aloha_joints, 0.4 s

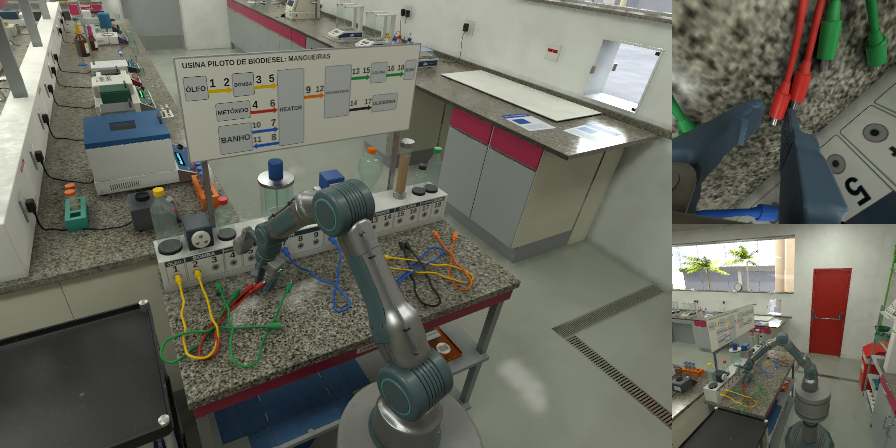R joints -20 34 99 1 27 75, 633 227 18, 30 12 -95, 78 54 32, 26. Torso joints 97. Base. Camera -452 389 962, 78 -30 -55, -33 -94 4
[-0.358, 0.600, 1.735, 0.017, 0.470, 1.317, 0.29, 0.097, 0.000, 0.000, 0.000]

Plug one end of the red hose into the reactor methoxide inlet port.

[-0.357, 0.602, 1.739, 0.022, 0.459, 1.312, 0.00, 0.097, 0.000, 0.000, 0.000]
